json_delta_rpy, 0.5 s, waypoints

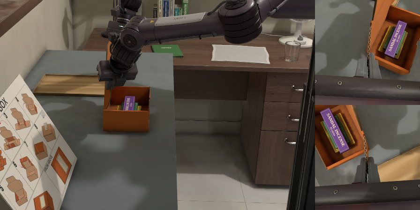R 618 -142 180, 20 38 -90, 93 -36 6, 2. L 613 154 178, 30 -61 -73, -92 -38 -6, 2. Base. Camera 451 1629 739, 1 -92 -39, -100 -2 2

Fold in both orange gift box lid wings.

{"right": {"position": {"x": -15.2, "y": 9.5, "z": -1.2}, "rotation": {"roll": 1.6, "pitch": 0.0, "yaw": -20.7}, "grip": 0.04}, "left": {"position": {"x": -16.2, "y": -11.5, "z": -2.0}, "rotation": {"roll": -1.8, "pitch": -0.1, "yaw": 20.7}, "grip": 0.04}, "base": {"forward": 0.2, "left": 0.0, "turn_left": 0.0}}
